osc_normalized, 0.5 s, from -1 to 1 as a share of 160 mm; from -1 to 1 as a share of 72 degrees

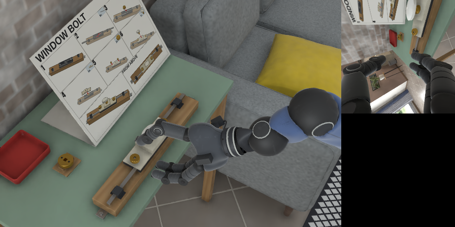R 608 -600 179, 87 0 -49, -48 23 -85, 63, tips 0 -43 177, 15 43 178, -15 42 178. Base. Camera 466 -67 992, 12 -62 -77, -98 -19 0

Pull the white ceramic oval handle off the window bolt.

[0.024, -0.402, -0.120, -0.660, 0.125, 0.283, 0.16, 0.000, 0.000, 0.000, 0.000, 0.000, 0.000, 0.000, 0.000, 0.000, 0.000, 0.000, 0.000]
